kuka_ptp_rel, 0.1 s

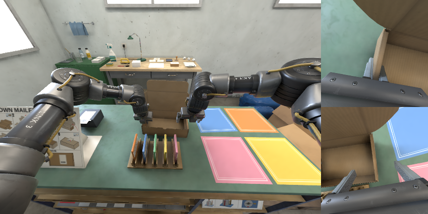R joints 107 15 -109 98 -70 -6 -12, 595 -106 112, 36 2 -93, 9 -100 2, 110. L joints 100 17 -119 88 -58 -10 -19, 642 164 24, 37 1 -93, 1 -100 -1, 9. Torso joints 713. Base. Head 6 38. Camera 135 9 562, 78 8 -62, 10 -99 0

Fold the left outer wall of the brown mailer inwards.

R: PTP_REL {A1 0.88, A2 1.54, A3 0.77, A4 2.14, A5 0.89, A6 1.17, A7 -4.92}
L: PTP_REL {A1 -0.01, A2 0.06, A3 -0.01, A4 0.03, A5 0.03, A6 -0.01, A7 -0.03}
L: GRIP(0.0)
